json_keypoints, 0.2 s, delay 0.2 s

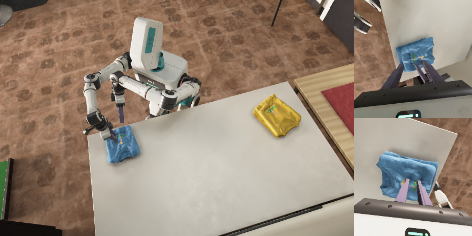R 530 -48 105, -8 7 -99, -62 -78 -1, 27. L 423 -46 199, 42 8 -91, 60 73 34, 69. Base. Camera 789 644 1344, -39 -30 -87, -50 86 -7
{"right": {"points": [539.0, -56.3, 224.8, 544.3, -30.0, 105.6, 515.4, -66.6, 105.3]}, "left": {"points": [373.4, -55.3, 307.3, 449.9, -13.5, 213.7, 397.1, -78.3, 183.7]}, "base": [0.0, 0.0, 0.000]}

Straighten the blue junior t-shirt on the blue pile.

{"right": {"points": [520.1, -90.7, 271.1, 552.7, -43.0, 158.9, 503.9, -103.5, 146.6]}, "left": {"points": [373.3, -55.3, 307.3, 449.8, -13.5, 213.7, 397.0, -78.3, 183.7]}}
